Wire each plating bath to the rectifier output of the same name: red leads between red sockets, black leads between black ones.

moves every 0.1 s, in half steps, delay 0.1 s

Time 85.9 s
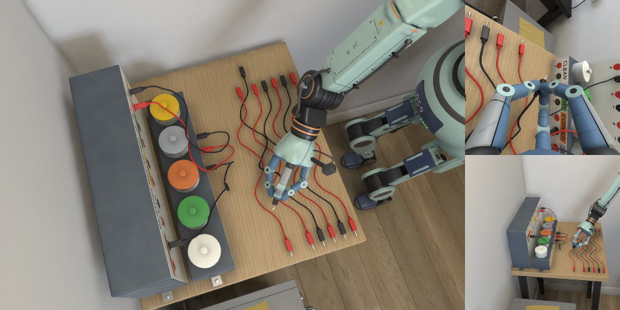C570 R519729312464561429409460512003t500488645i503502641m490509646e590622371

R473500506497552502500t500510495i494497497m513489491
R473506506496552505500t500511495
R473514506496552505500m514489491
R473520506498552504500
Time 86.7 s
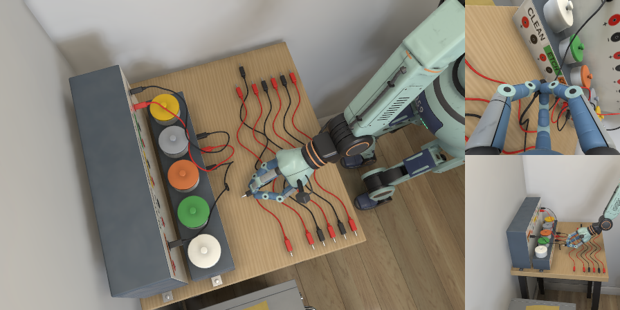C570 R506735315422556471444459572003t500488645i503502642m490509646e591624359

R461536492499518503500
R460536491t500508495i496498497m511490492
R464530490t500507496i498499499m509491494
R478518494i499499499
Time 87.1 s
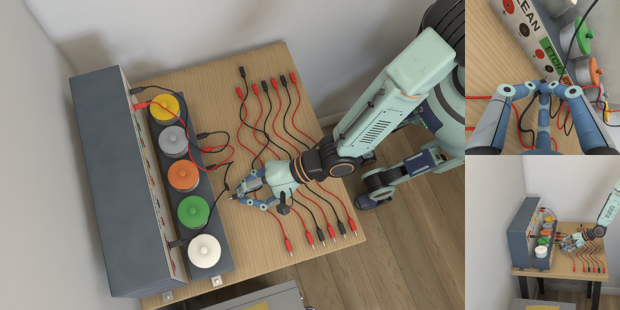C570 R498742314419555480453459578003t500488645i503502641m490509646e586632352

R494506497
hold
R500500500
hold
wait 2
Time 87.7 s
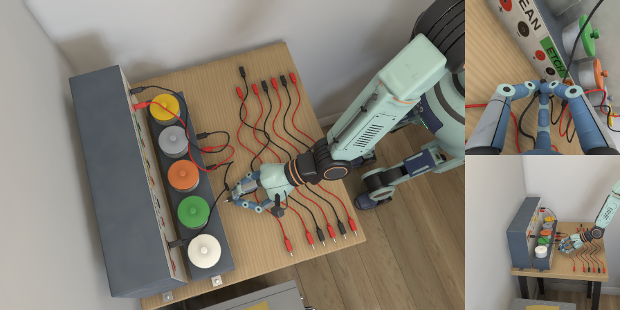C570 R496744314418554480454459578003t500488645i503502641m490509646e583635351

R492500498501502502500
R484500496
R484500496499500503500
R485500497
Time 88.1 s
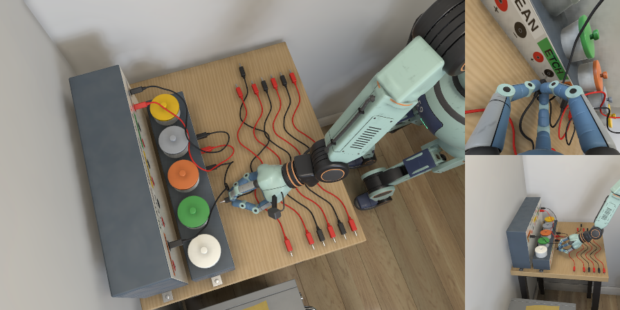C570 R494744313418554481455458578003t500488645i503502641m490509646e583636351

R486498496
R488498495
R494500497
hold
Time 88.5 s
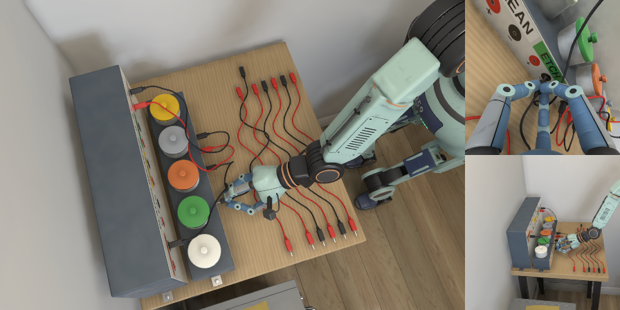C570 R491744312417553481455458579003t500488645i503502641m490509646e582637351

Rt500508496i497499498m510490493
Rt500509495i495498497m511489492
Rt500511494i494497496m513488491
Ri494497497
hold
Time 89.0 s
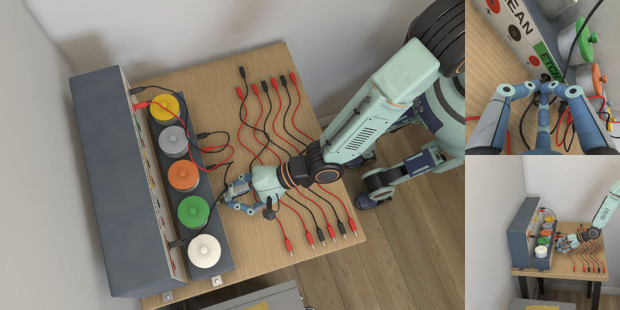C570 R491744312417553481455458579003t500488645i503502641m490509646e582638351

Ri495497497
R497502499t500513493i492496495m516487489
R492502498500502500500t500517490i488493490m521484484
R486502496499502503500i487493490
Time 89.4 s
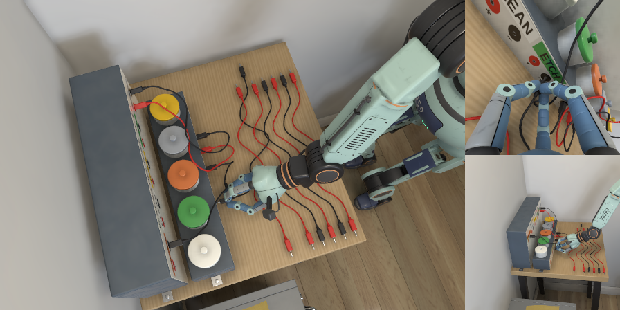C570 R491744312417553481455458579002t500488645i502502641m490508646e582638351

R485502495m522484483
R486502496i488493491
R485502497m523484483
R484504496
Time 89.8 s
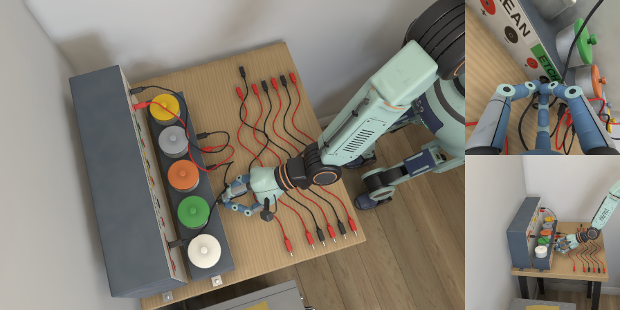C570 R490744312417552481456457579001t500489645i501501640m490508646e581639350

R484504496
R485502497
hold
R486504496
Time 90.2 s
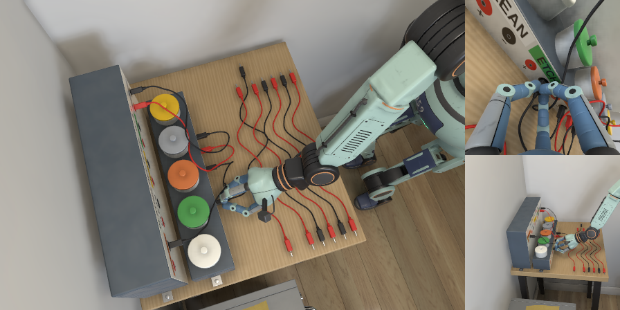C570 R489744311417552481456457579001t500489645i501501640m490508646e581639350

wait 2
R493504500t500515492i490494493m521486485
R498504501t500506497i499499500m511492493
R512496505t500497501i510506505m499498499
R531486510500498500500t500493502i514508506m494501501
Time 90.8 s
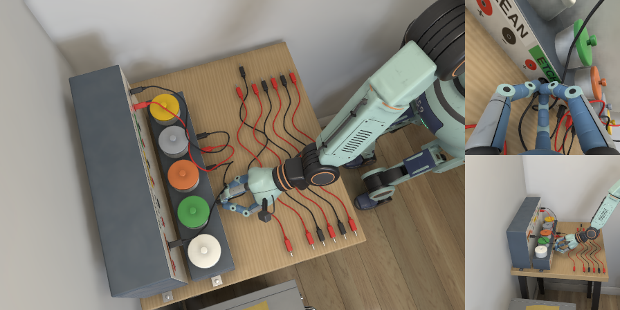C570 R489744311417552481456457579002t500488645i502501640m490508646e581639350

R557468518502492499500t500494501i514508506m493501501
R573452523501484497500t500495501i508504503m494501501
R571448515500470496500t500499500m498501500
R562452503501458495500
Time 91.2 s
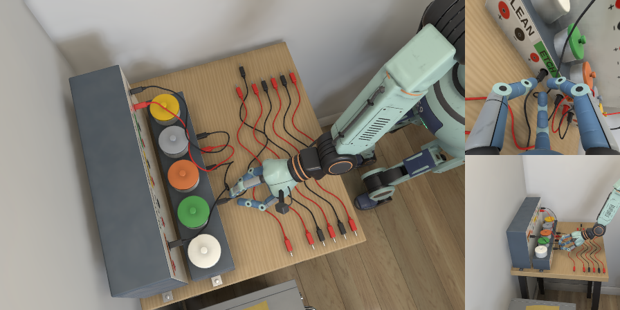C570 R499737315418553477451457576021t500481647i515509647m484509647e587630355

R549460493503452494500
R538466485503448494500
R529470483503448494500
R527474482506448494500
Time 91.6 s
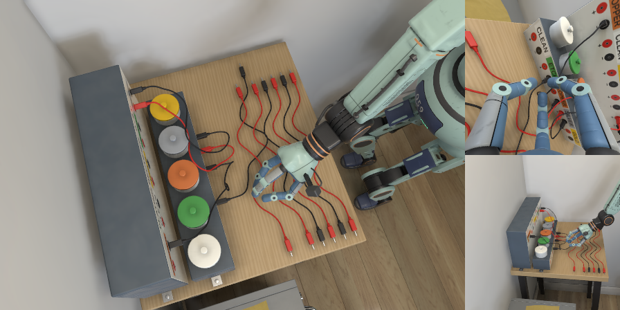C570 R511728313432556452427458554021t500481647i516509647m484509646e594620364

R524482482506448494500
R520488482504448495500t500501500i499500500
R518496483505448497500t500506498i493496497m507496497
R515500482503446498500t500503500i498499500m502498500
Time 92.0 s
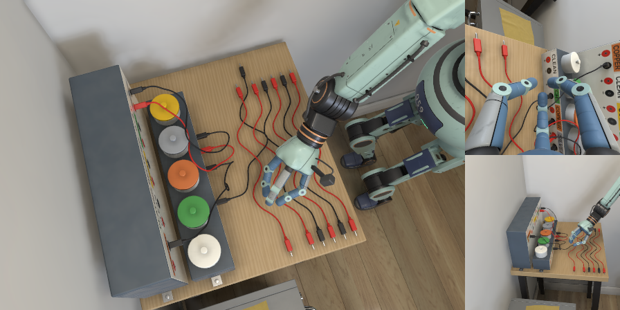C570 R517724308456560433411459522021t500482647i516509647m484509646e594618369

R511508482503446498500t500507497i491495495m509495496
R508514482503448498500t500499501i501501501m498501501
R507518480502448499500m498501501
R507518480502448499500
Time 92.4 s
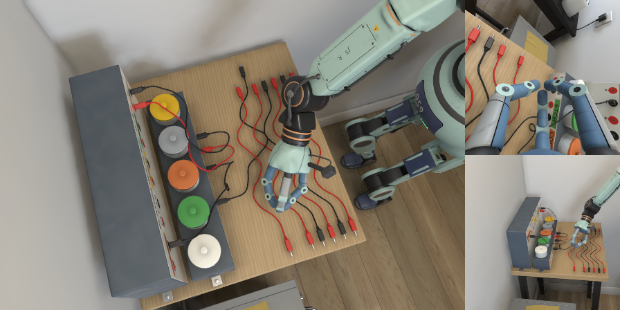C570 R520725304486563423409460484007t500487645i510505644m490506644e587624369

R507520480502450499500
R507526480503454501500
R506540483503466501500
R504552486500480500500
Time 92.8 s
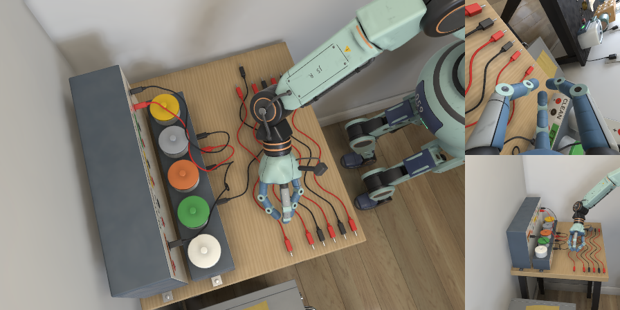C570 R523730299514564425421461452015t500485647i513508646m486508646e578635366

R503558489
R500552493500498500500
R501532497
hold
